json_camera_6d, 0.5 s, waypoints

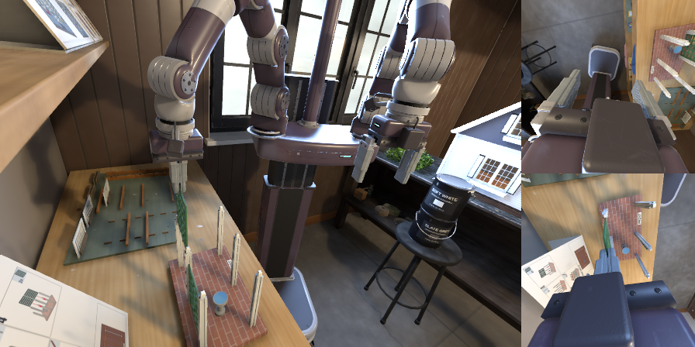R -182 26 517, -14 85 50, 88 -13 46, 2. L 257 4 501, -11 88 46, -98 -3 -17, 94. Base. Camera 1448, 11 -88 -46
{"right": {"position": [-0.182, 0.026, 0.517], "rotation": [-0.454, -0.506, 0.733, 0.880, -0.128, 0.457], "gripper": 0.002}, "left": {"position": [0.257, 0.004, 0.501], "rotation": [0.136, 0.472, -0.871, -0.985, -0.033, -0.172], "gripper": 0.094}, "base": [0.000, 0.000, 0.000]}

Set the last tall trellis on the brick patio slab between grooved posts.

{"right": {"position": [-0.198, 0.124, 0.576], "rotation": [-0.462, -0.456, 0.761, 0.880, -0.128, 0.457], "gripper": 0.000}, "left": {"position": [0.257, 0.005, 0.500], "rotation": [0.136, 0.472, -0.871, -0.985, -0.033, -0.172], "gripper": 0.094}, "base": [0.000, 0.000, 0.000]}
